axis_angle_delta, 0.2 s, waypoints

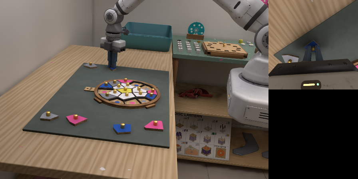R 691 -107 30, 0 0 -100, -95 30 0, 12. Camera 269 1085 447, 23 -89 -39, -96 -28 7

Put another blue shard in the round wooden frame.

position: 0.0 0.1 1.7; rotation: -0.01 -0.99 0.14 0.3; gripper: 0.0
